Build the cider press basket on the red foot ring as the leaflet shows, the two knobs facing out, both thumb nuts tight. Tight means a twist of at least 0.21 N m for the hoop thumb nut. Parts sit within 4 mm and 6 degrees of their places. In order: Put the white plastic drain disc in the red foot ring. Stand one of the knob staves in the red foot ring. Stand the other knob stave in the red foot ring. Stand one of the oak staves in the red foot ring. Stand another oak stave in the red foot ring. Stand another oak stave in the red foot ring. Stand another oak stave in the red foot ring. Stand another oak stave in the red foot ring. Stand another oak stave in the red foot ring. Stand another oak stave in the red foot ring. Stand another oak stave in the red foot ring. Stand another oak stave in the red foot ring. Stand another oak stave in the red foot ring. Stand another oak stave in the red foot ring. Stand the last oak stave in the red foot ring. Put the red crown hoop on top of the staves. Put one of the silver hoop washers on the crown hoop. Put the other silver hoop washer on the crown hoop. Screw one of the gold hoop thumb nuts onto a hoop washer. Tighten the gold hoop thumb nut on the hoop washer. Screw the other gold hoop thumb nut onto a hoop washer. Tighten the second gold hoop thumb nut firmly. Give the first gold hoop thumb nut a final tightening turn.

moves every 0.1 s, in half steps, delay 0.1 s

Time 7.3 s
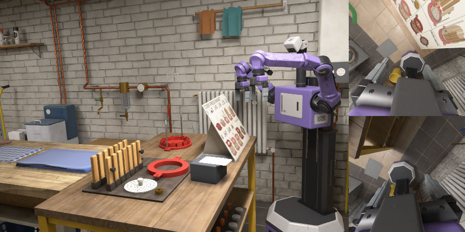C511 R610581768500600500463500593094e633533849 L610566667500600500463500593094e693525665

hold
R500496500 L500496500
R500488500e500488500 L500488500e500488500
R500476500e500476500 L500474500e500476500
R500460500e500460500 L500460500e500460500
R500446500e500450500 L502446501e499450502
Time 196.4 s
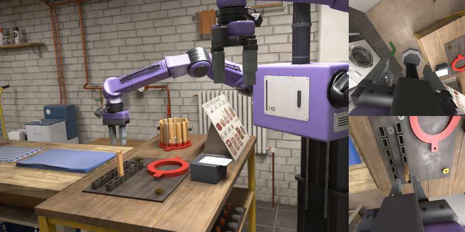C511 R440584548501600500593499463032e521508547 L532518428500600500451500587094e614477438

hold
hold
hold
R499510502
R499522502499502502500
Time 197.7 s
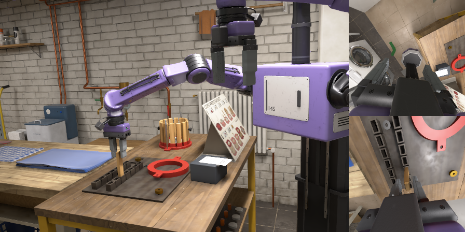C511 R439596548500600499592500461032e519514547 L532518429500600500451500587094e614477438

hold
R500500500502500501468
hold
hold
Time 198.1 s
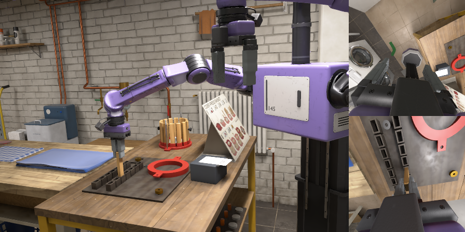C511 R440596548499600499592500462011e519514547 L532518429500600500451500587094e614477438

R502500501500500500500
R500492500
R500476500
R499446502
R501410504e516458503
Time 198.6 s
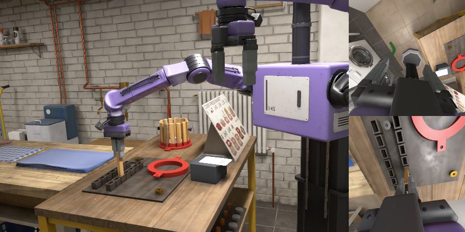C511 R440595548499600500592500462011e520513547 L532518429500600500451500587094e614477438

R504394527500498500500e516448509
R507400563500494500500e515444518
R512420600500492500500
R512438626501490498500
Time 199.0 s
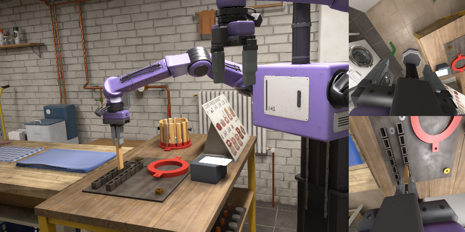C511 R440581551499600500593501463011e522506548 L532518428500600500451500587094e614477438

R512448638501490498500
R513452643501488498500
R517454642500488500500e497462549
R522452640500488500500
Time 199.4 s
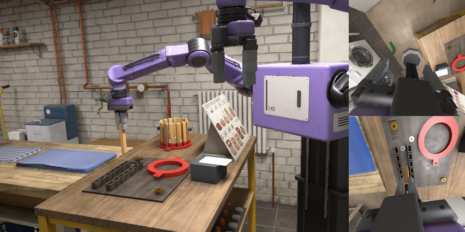C511 R442572571500600499595500468011e522498555 L532518429500600500451500587094e614477438

R529452638500488500500
R536450637500488500500
R540452637502488501500
R546452637503488499500e509466551
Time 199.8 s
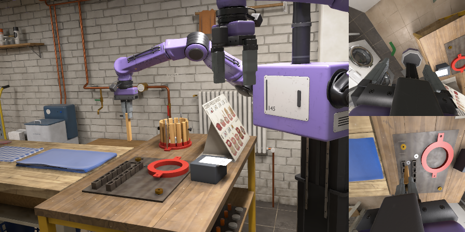C511 R446564593499600499597500474011e522492563 L532518428500600500451500587094e614477438

R550452634503488499500e511470552
R550450632501488498500e509472556
R555454629500490500500e513472559
R562460627500490500500e515472557
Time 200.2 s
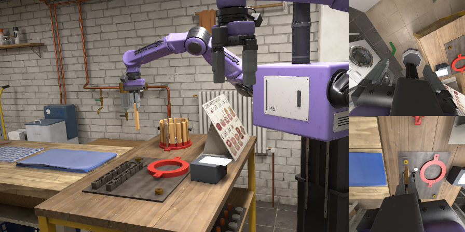C511 R453557614499600500598500481011e524487571 L532518429500600500451500587094e614477438

R574470624500490500500e519472552
R582478623500488500500e520474550
R587484620501488498500
R590488619503488499500
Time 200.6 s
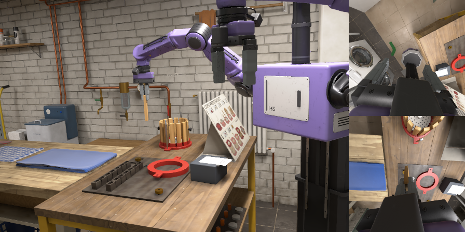C511 R463551634499600499599501486011e527482580 L532518429500600500451500587094e614477438

R593492616503488499500
R601496612500488500500
R607502606500488500500e525482548
R614510597500488500500
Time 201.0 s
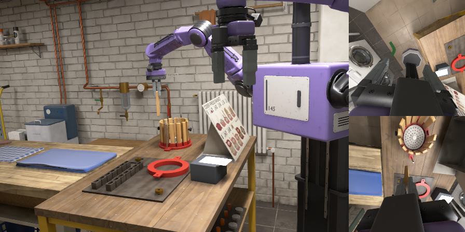C511 R478549652499600500600501493011e530479589 L532518429500600500451500587094e614477438

R616516592502488501500
R617524586501488498500
R618528584501490498500
R617534582501490498500e518498548
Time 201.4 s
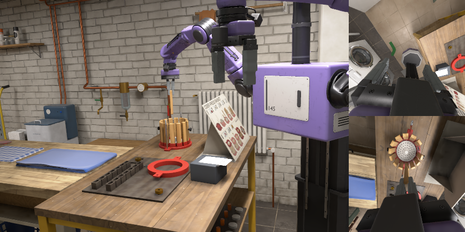C511 R496551667499600499600501500011e535476596 L532518429500600500451500587094e614477438

R598538567500490500500e501510536
R569542547e486518523
R538538525
hold
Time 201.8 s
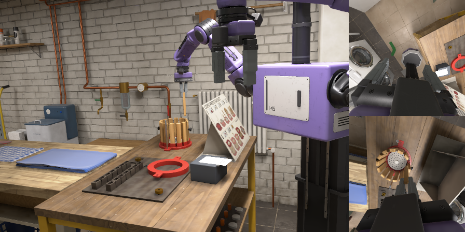C511 R512557679499600499600501505011e536476603 L532518429500600500451500587094e614477438

R506512502503500499500
hold
hold
hold
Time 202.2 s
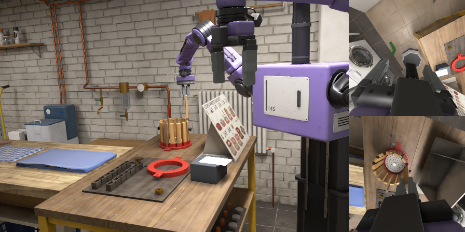C511 R514561680500600500600500505011e535478604 L532518429500600500451500587094e614477438

hold
R498512499
R498526499
R500556500498498499500
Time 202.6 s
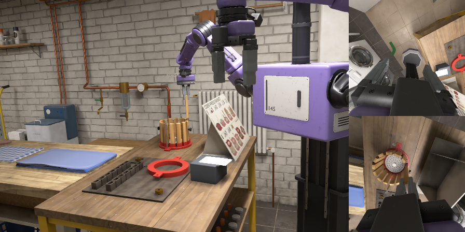C511 R514561680500600500600500505011e534478603 L532518429500600500451500587094e614477438

R500582500
R502606501
R500618500
R501614498
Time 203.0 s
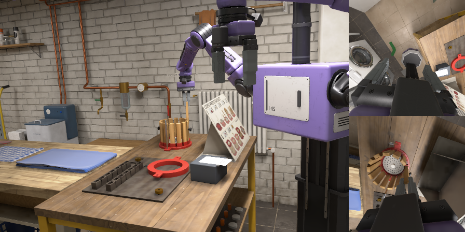C511 R514571680500600499600500506011e532481607 L532518429500600500451500587094e614477438

R501602498
R501580498e479534525
R501562498
R501546498
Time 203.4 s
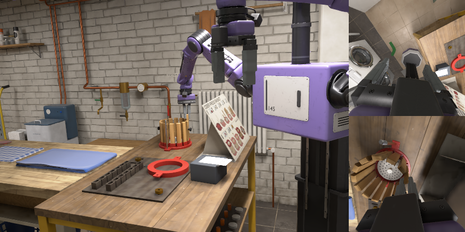C511 R514588680500600499600500506011e529487612 L532518429500600500451500587094e614477438

R500538500
R500524500
hold
hold
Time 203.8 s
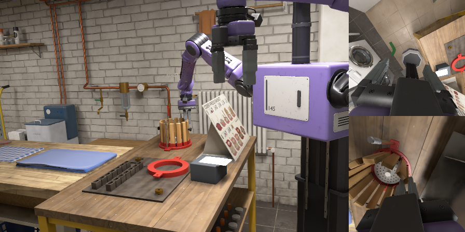C511 R514595680500600499600500506011e527490614 L532518429500600500451500587094e614477438

hold
hold
R499502502
hold
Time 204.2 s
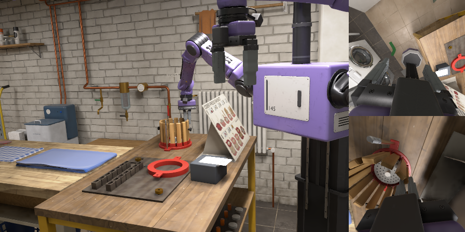C511 R514595680500600499600500506011e527490614 L532518428500600500451500587094e614477438

hold
hold
R499502502500500500521
hold
hold
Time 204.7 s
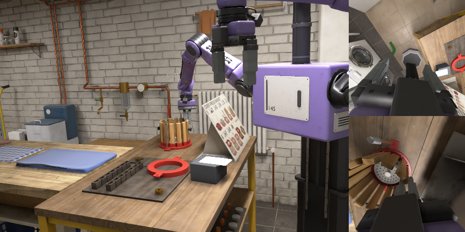C511 R514595680500600499600500506026e527490615 L532518428500600500451500587094e614477438

hold
R501498498
R501488498
R501472498500500500520
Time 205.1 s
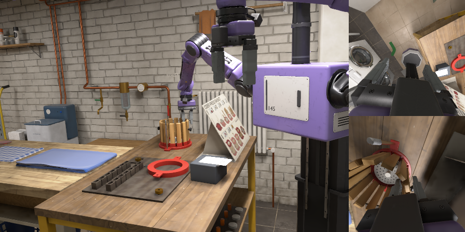C511 R514595680500600499600500506032e527490615 L532518429500600500451500587094e614477438

R501440498
R499410497
R480402479500498500500
R454412454500494500500
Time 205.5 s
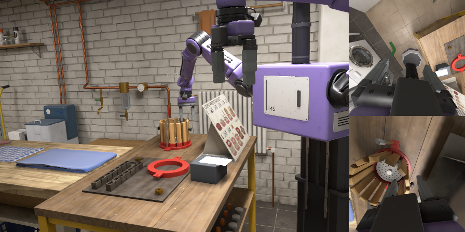C511 R513588680500600499600500506052e529487612 L532518429500600500451500587094e614477438

R427438426500490500500
R409460410500488500500e488484425
R401476401500488500500e485494424
R401486395498486499500
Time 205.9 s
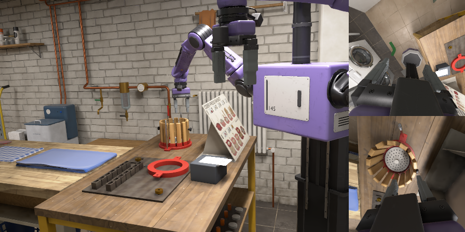C511 R505576671500600500599500511052e529482602 L532518429500600500451500587094e614477438

R408492388498486499500
R414496382498486499500
R421498378500486500500
R425502375500486500500
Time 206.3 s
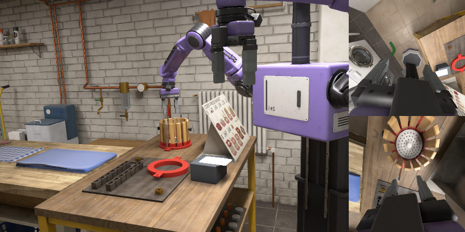C511 R489575654500600499598500518052e527481590 L532518429500600500451500587094e614477438

R431506373499486502500e499504426
R437508369499486502500
R444512367499486502500
R451516365500486500500
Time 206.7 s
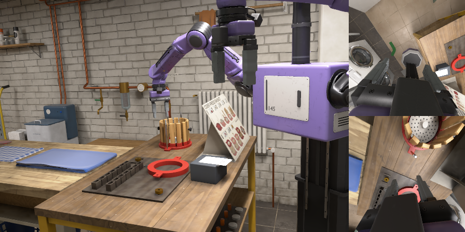C511 R478575634500600500597500525052e527482578 L532518429500600500451500587094e614477438

R461530366498486499500
R469546368498486499500
R478562373498486499500e499526439
R483572377500486500500
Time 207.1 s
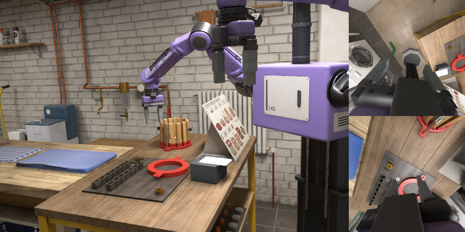C511 R471579613500600500595500532052e528483568 L532518428500600500451500587094e614477438

R489574377500486500500
R495574377499486502500
R500574376499486502500
R502574375497486501500e506534443
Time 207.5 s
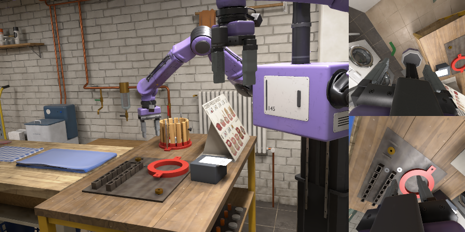C511 R468590594500600500592500540052e528488558 L532518429500600500451500587094e614477438

R504574377498486499500
R504570382498488499500
R505558401500490500500
R504544423500492500500
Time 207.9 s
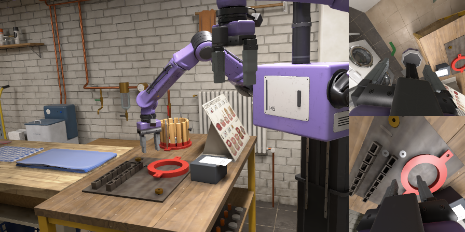C511 R469602575500600500589500546052e528494549 L532518429500600500451500587094e614477438

R503526453
R502514475
hold
hold
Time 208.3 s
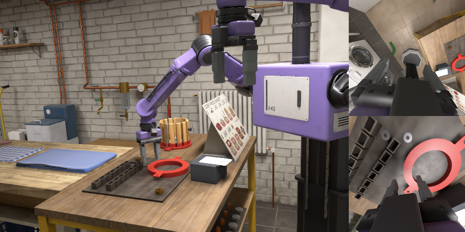C511 R469608565500600500587500549052e529497545 L532518428500600500451500587094e614477438

hold
hold
R502510501
R503524503
R505548504
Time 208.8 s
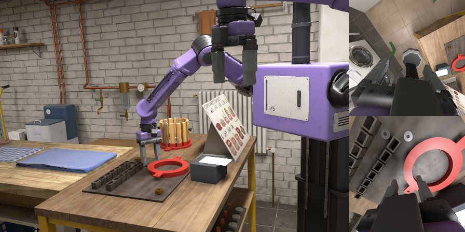C511 R469608564500600500587500549052e529497545 L532518429500600500451500587094e614477438

R504566506499498502500e475538500
R503566505
R501554503
R500532500
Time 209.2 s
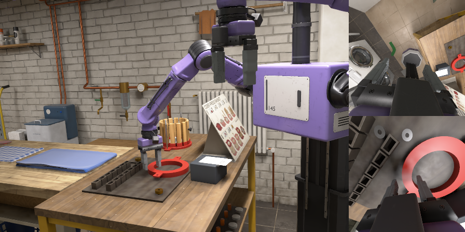C511 R470617565500600499587500550052e526502545 L532518429500600500451500587094e614477438

R502516501500500500500
R502506501
hold
hold
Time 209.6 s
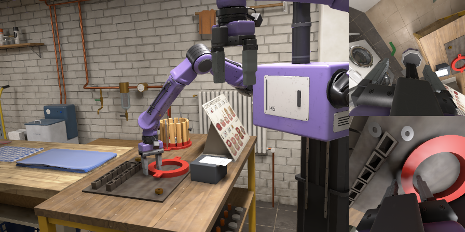C511 R470621565500600499587500550052e524505546 L532518429500600500451500587094e614477438

R500500500500500500460
R500500500500500500460
R500500500500500500460
R500498500500500500472
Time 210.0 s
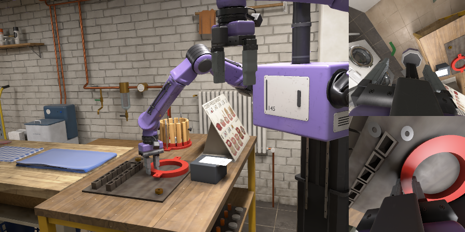C511 R470621565500600499587500550028e524505546 L532518429500600500451500587094e614477438

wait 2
R500490500
R500474500
R499444502
R501406504
R500376515e544436501
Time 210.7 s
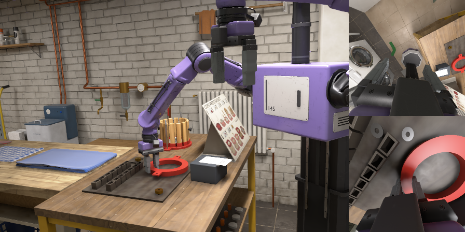C511 R470618565499600499587501550029e525503546 L532518429500600500451500587094e614477438

R496362532e545432510
R491358548e540436519
R487360559e533440527
R483370572
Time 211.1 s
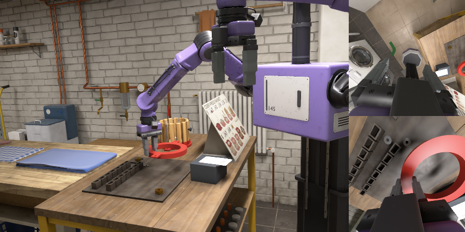C511 R469599569499600499587501550029e532492547 L532518428500600500451500587094e614477438

R481390593
R480420613
R483450633
R485472644e462496574
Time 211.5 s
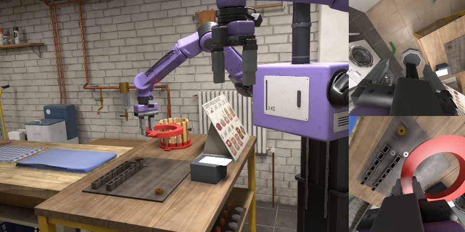C511 R466581582499600499587501550029e534484554 L532518428500600500451500587094e614477438

R489484652e459504577
R495490652e460508578
R502492652e464508581
R513494651
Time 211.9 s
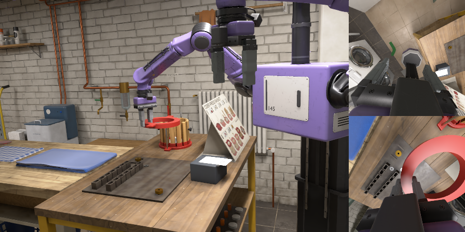C511 R464577605499600498586501550029e528484566 L532518429500600500451500587094e614477438

R519496651
R527498651
R530500650
R537498648
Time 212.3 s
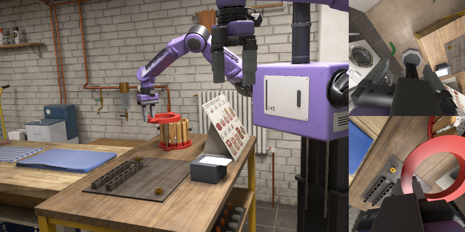C511 R466577628499600498586501550029e524485580 L532518429500600500451500587094e614477438

R539498647e491520587
R547498643e494522584
R550498640
R545500622
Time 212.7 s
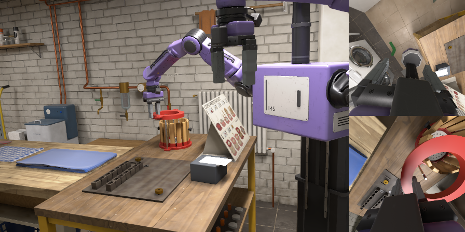C511 R471577651499600498586501550029e523487595 L532518429500600500451500587094e614477438

R537502594
R525504560
hold
hold
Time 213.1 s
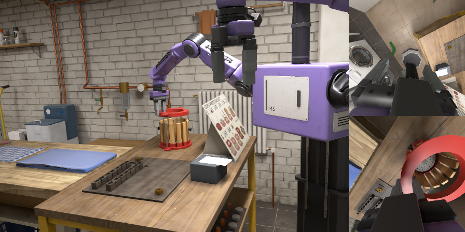C511 R478578668499600498586501550029e523490606 L532518429500600500451500587094e614477438

hold
hold
hold
hold
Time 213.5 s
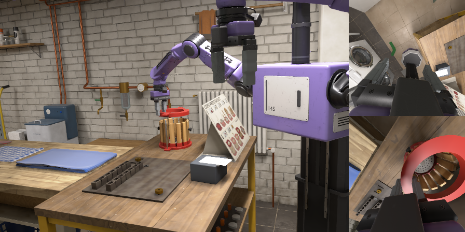C511 R478578669499600499587501550029e523490607 L532518429500600500451500587094e614477438

hold
hold
R503496499
R503496499501500496500
hold
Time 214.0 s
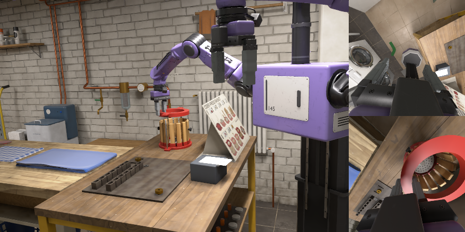C511 R478578669499600499587501550029e523490607 L532518429500600500451500587094e614477438

R503496499
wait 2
R503498499
R503504499
R503508499
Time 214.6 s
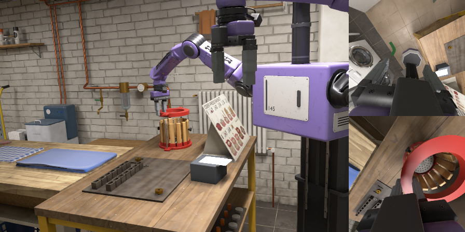C511 R478578669500600499587500550029e523491607 L532518429500600500451500587094e614477438

R503512499503502499500
R503512497
R503512497
R503512497
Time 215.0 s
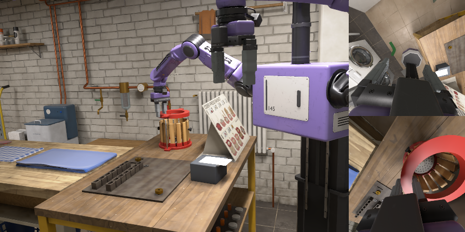C511 R478581669500600499587500549029e523491607 L532518429500600500451500587094e614477438

R503512499
R503512499
R503512499
R503510499
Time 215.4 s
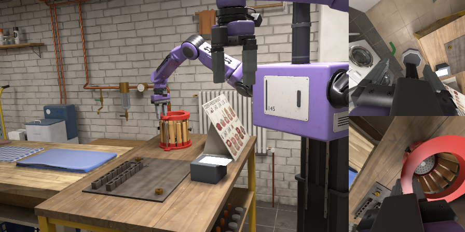C511 R478583669500600500587500549029e522492607 L532518429500600500451500587094e614477438

R503510499
R501512498
R500512500
R502512501
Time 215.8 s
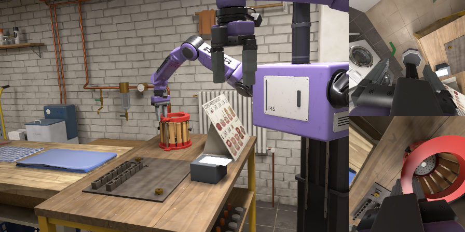C511 R478586669500600500587500549029e522493607 L532518429500600500451500587094e614477438

R502512501
R503512499
R503512499
R503512499
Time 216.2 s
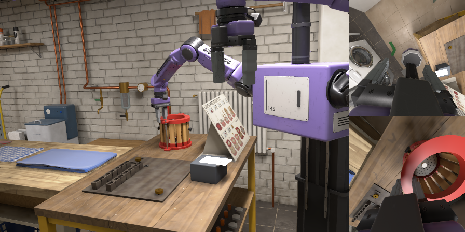C511 R478588669500600500587500549029e521494608 L532518429500600500451500587094e614477438

R503512499
R503512499
R503512499
hold
